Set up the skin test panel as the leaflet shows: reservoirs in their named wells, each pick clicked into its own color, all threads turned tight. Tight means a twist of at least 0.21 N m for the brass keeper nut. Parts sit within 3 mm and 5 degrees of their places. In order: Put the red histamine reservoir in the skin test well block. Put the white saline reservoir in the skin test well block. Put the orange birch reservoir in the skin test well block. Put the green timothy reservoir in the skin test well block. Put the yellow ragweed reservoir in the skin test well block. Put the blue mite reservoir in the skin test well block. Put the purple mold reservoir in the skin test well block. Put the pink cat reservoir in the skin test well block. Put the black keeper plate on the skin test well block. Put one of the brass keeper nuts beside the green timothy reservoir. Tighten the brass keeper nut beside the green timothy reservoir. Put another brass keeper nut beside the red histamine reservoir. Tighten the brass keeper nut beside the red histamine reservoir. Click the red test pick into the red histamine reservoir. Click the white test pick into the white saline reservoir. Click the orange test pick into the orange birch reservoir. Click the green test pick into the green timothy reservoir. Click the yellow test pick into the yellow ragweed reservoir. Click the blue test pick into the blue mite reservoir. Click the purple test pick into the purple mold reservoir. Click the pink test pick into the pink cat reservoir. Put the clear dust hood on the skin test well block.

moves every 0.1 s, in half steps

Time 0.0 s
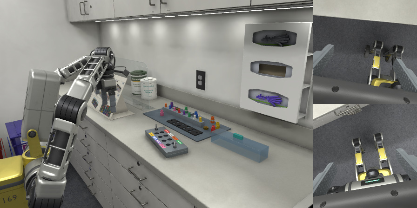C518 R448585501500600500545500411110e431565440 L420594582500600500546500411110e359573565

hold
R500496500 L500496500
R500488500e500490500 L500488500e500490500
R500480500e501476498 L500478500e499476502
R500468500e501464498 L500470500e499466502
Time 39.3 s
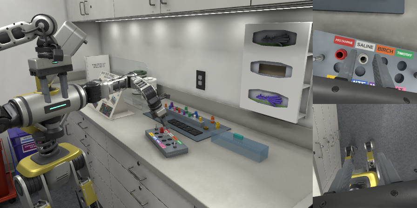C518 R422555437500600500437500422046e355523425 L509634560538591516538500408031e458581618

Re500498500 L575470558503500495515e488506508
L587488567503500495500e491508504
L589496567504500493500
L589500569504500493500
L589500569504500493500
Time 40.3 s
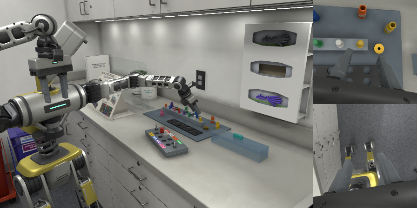C518 R422555437500600500437500422046e355523425 L556627597548585520539500408046e463581614

L584502562504500493500
L570506551504500493500
L552512541503500495500
L532516524
L514518509
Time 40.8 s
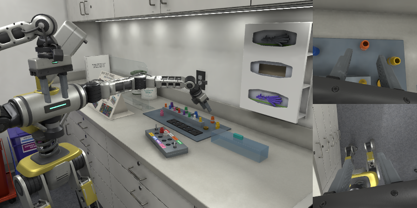C518 R422555437500600500437500422046e355523425 L573630610551583522539500408046e473582605

L506514501
hold
hold
L500500500
L500502502500500500486
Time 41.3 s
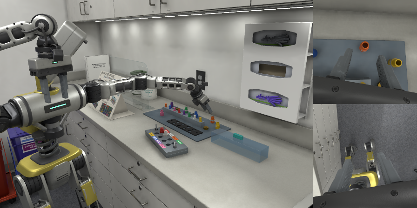C518 R422555437500600500437500422046e355523425 L574631610552583522539500408046e473582604

L505508503
L511518505
L521534507e522502474
L528546511
L529540509
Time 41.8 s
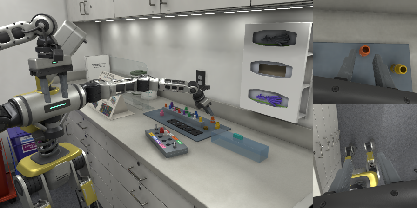C518 R422555437500600500437500422046e355522425 L577637612552583522539500408032e478583598

L523534507
L515524507
L509516504
L506508501
hold
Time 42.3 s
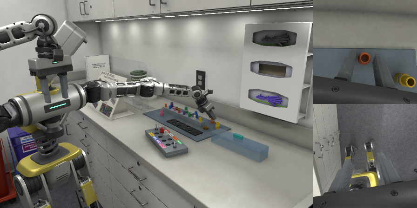C518 R422555437500600500437500422046e355522425 L582644613552583522539500408032e483588589

hold
L500500502500500500468
hold
hold
L500500500
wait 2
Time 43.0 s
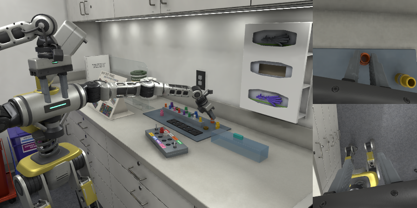C518 R422555437500600500437500422046e355522425 L582644614552583522539500408018e483588588

L500488500
L500472500
L500448500
L498428498
L488418489
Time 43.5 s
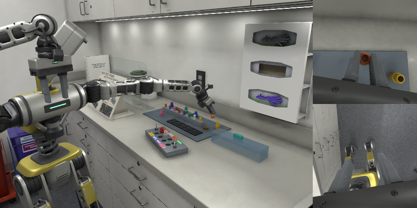C518 R422555437500600500437500422046e355522425 L582634613552583522539500408018e482583592

L475422476
L457448462
L444478446
L434494438500500500500
L428500430
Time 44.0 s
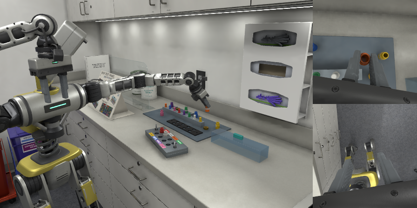C518 R422555437500600500437500422046e355522425 L569622602552582522539500408018e471580607

L424502427
L425504425
L425504425
L424504427
L424504427e490506508
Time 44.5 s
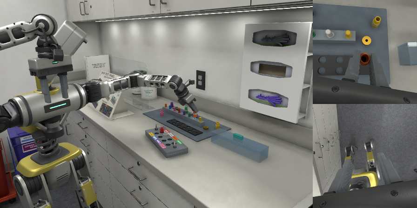C518 R422555437500600500437500422046e355522425 L551621584553582522539500408018e463581614

L425504425e498506502
L425502425e505502497
L423502425
L423504425
L425504425
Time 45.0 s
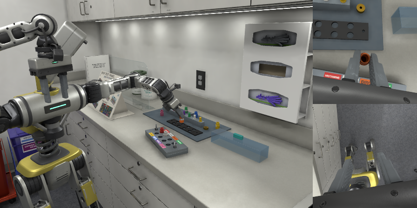C518 R422555437500600500437500422046e355523425 L528621562553582522539500408018e464582613

L428510428
L431520433e532492468
L449534452e527494473
Re498498498 L475548476e514498485
L494548492
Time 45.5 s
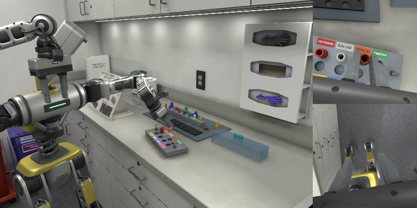C518 R422555437500600500437500422046e354522424 L513628548552582522539500408018e471581607

L498532500
L498518500
hold
hold
L502502500
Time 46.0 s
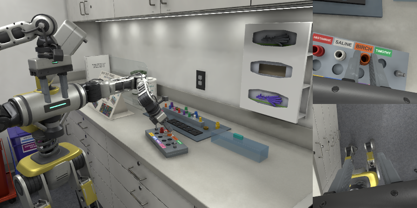C518 R422555437500600500437500422046e354522424 L513633548552583522539500408018e471581607

L502510500
L500518502
L500524502
L500526500
L500524500
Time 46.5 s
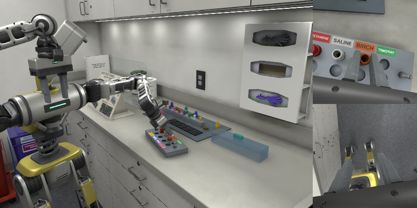C518 R422555437500600500437500422046e355522424 L513638548552583522539500408018e471582606

L500520500
L500518500
L500514500
L500508500
hold
L500502500
hold
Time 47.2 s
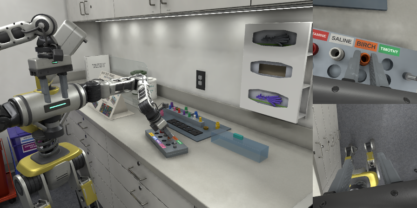C518 R422555437500600500437500422046e355522424 L513642548552582522539500408018e472582606

L500502500500500500514
hold
hold
hold
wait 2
L500488500
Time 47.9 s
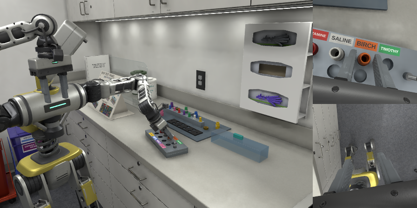C518 R422555437500600500437500422046e354522424 L513642548552582522539501408032e472582606

L502470500
L503446507
L504434519
L510446554
L519470586e431510560
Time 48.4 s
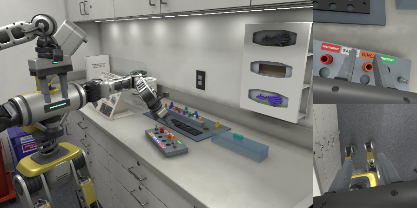C518 R422555437500600500437500422046e354522424 L514629554552582522539500408032e466581611

Re501506504 L524488604e418520563
L523496606500500500515e416520555
L523500606e423516542
L523502606
L523500606
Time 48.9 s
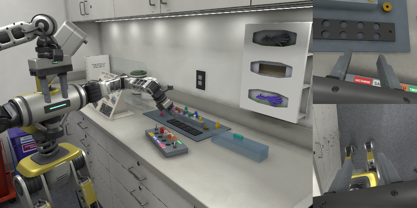C518 R422555437500600500437500422046e355523425 L521628585552583522538500408047e445586625

L523500606
L523498606e452512514
L523498606
L523500606
L523502606
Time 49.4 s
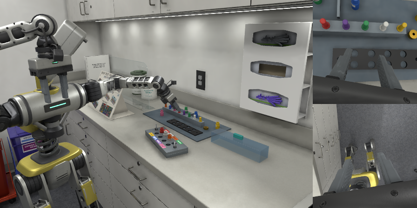C518 R422555437500600500437500422046e354522424 L528628615552583522538500408047e433587629

L524500604e487504503
L524500604e500508500
L523498606e502508498
L524498604
L522500601
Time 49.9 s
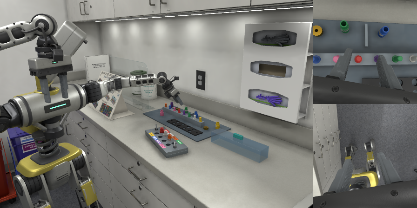C518 R422555437500600500437500422046e355523425 L534628644552583522538500408047e433588629

L521500595
L517504578
L511510558
L507516532
L504518511
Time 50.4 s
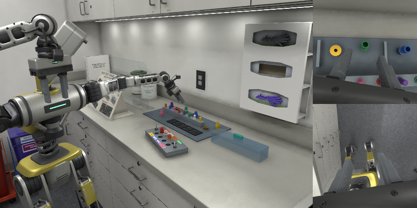C518 R422555437500600500437500422046e355523425 L538630660552583522538500408047e440588627

hold
hold
hold
L508510502500500500486
L516522504
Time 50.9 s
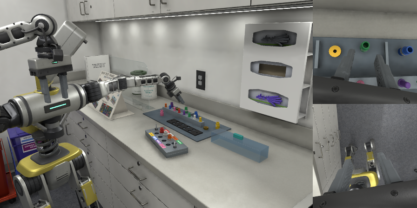C518 R422555437500600500437500422046e355523425 L539633660552583522539500408033e441588626

L525536506
L531544509
L528542511
L523534509
L515524507
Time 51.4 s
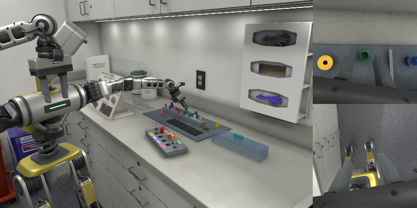C518 R422555437500600500437500422046e355523425 L545643663552583522539500408033e451588622

L511516505
hold
hold
hold
L500500500500500500468
hold
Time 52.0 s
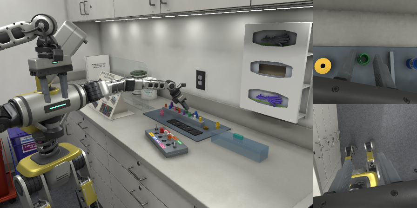C518 R422555437500600500437500422046e355523425 L546644663552583522538500408030e453588621

L500500500
hold
hold
hold
L500486502
L500468502
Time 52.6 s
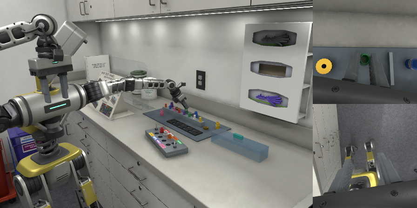C518 R422555437500600500437500422046e355523425 L547642663552583522538500408018e453588621

L500444500
L499422494
L496416472
L489426450e468502515
L483454422e461510518
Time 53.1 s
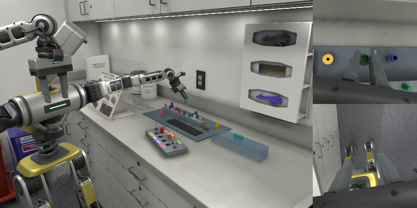C518 R422555437500600500437500422046e355523425 L545624657552583522538500408018e448586623

L479482401
L478498390
L478502388
L476504388
L477504386e496504501
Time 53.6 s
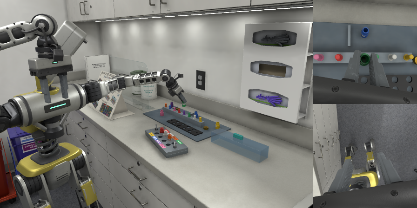C518 R422555437500600500437500422046e355522425 L539621626552582523539501408018e440587627

L476506388e507504497
L476504388e511498496
L474504388e518496494
L474502388
L476502390
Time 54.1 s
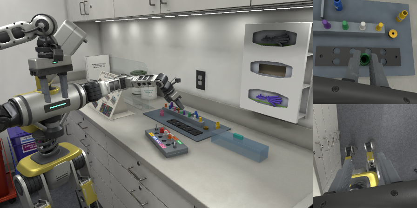C518 R422555437500600500437500422046e354522425 L532622596552582522539500408018e444587625

L474504389
L474502389
L475500392
L475500392
L473500391
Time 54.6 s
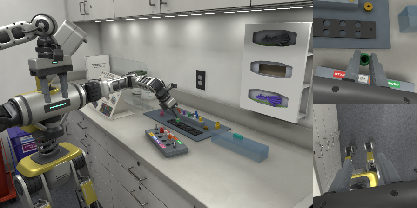C518 R422555437500600500437500422046e354522425 L525622566552582522539500408018e459582618

L473500391
L475502392
L477506394
L479514405
L485534439
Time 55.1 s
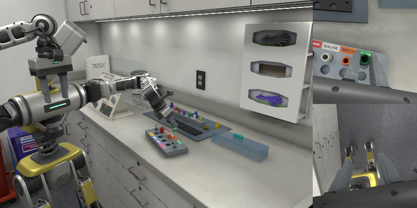C518 R422555437500600500437500422046e354522425 L518624538552582522538500408018e477579599

L492550472
Re500502500 L498546491e506502491
L500530500
L500512500
hold
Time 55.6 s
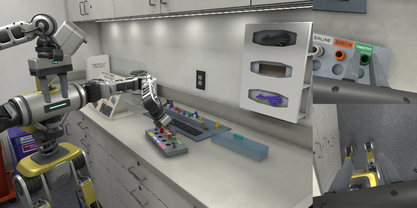C518 R422555437500600500437500422046e354522425 L518633537552583522539500408018e479580596

hold
L500508500
L500518500
L502526500
L502526502
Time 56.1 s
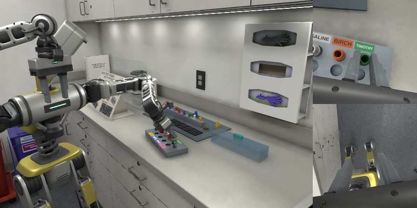C518 R422555437500600500437500422046e355522425 L518637537552583522539500408018e480581595

L500522500
L500520500
L500518500
L500516500
hold
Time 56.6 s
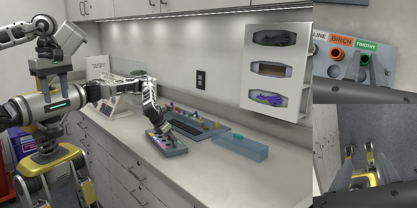C518 R422555437500600500437500422046e355522425 L518642537552583522539500408018e480582595

hold
hold
L500502500500500500513
hold
hold
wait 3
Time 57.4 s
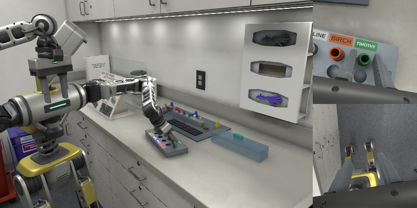C518 R422555437500600500437500422046e355522425 L518642537552582522538500408031e480582595

L500488500
L500472500
L503448503
L512432511
L539444536
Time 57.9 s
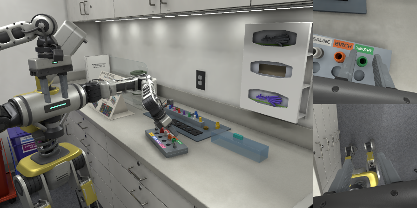C518 R422555437500600500437500422046e355522425 L519632538552582522538500408031e479580597

L565468558
L579488569
L581496570500500500516
L579498569
L578500571
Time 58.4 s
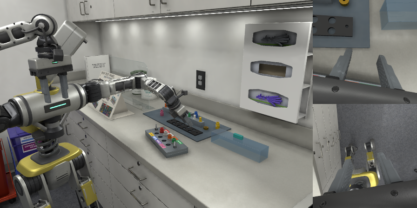C518 R422555437500600500437500422046e355522425 L539627555552583522539500408047e473581605

L580502572
L581500570
L581500570
L579500569
Re500502500 L577500567e517492479
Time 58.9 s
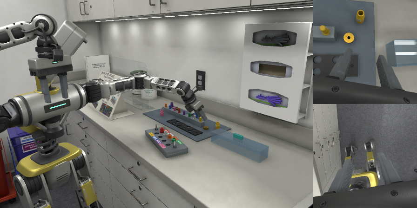C518 R422555437500600500437500422046e354522425 L561628575551583522539500408047e473581604

L574502562
L562504551
L545514539
L528516523
L512516509
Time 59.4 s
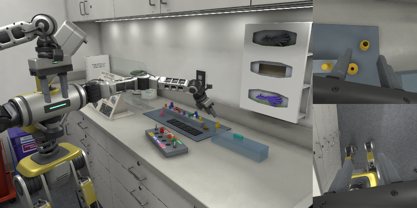C518 R422555437500600500437500422046e355523425 L575630588552583522539500408047e478580597

L504510501
hold
hold
hold
L506510501500500500485
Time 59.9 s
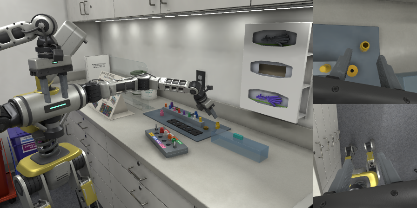C518 R422555437500600500437500422046e355523425 L576631588552583522538500408047e479581597

L514520503
L523536507
L530546511
L528542511
L521534507
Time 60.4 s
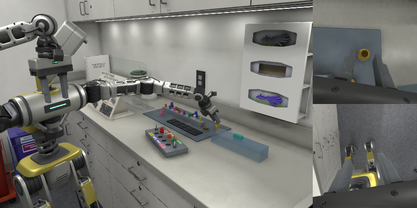C518 R422555437500600500437500422046e355523425 L582641590552583522539500408032e483584589

L515524505
L511516505
L505508503
hold
hold
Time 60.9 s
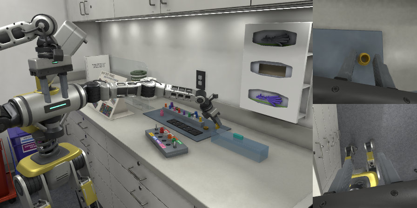C518 R422555437500600500437500422046e355523425 L584645591552583522538500408032e485587584

L500500500500500500469
hold
hold
hold
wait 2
L500486500
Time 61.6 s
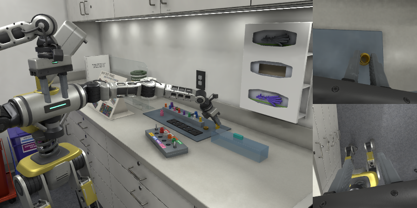C518 R422555437500600500437500422046e355523425 L584644591552583522538500408018e485587584

L500470500
L500442500
L496420499
L477416495500496500500
L455426490500490500500e470466553
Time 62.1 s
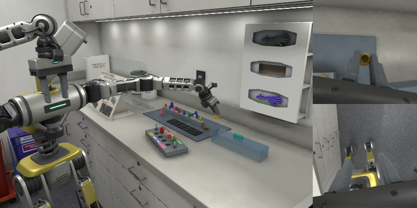C518 R422555437500600500437500422046e355523425 L581626590552583523540500408018e483580590

L432454485500486500500
L413482478500482500500
L403498476500480500500
L397502475500480502500
L391502473500478502500
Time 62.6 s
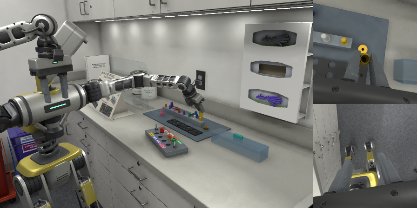C518 R422555437500600500437500422046e355523425 L556622584548582531555500417018e472580606

L389502473500478502500
L391504473500478502500
L391504473500478502500
L392504471500478502500
L390502471500478502500
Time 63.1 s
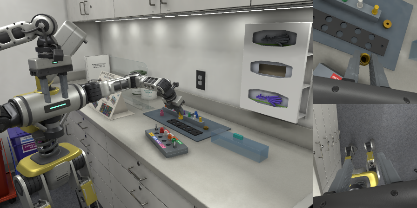C518 R422555437500600500437500422046e355523425 L526622576541582540571499429018e464582613

L389502473501478504500
L391504473501478504500
L419504479500482502500
L454504487
L475506494500496502500
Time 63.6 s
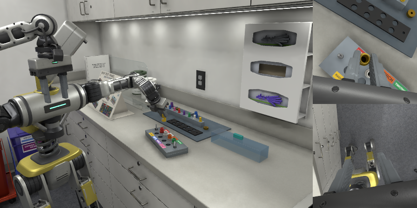C518 R422555437500600500437500422046e355523425 L506622571534582545580500440018e463582614

L483506494500496502500
L483506494500496502500
L480504496500496500500
L482504496500496500500
L482504496500496500500e505496497
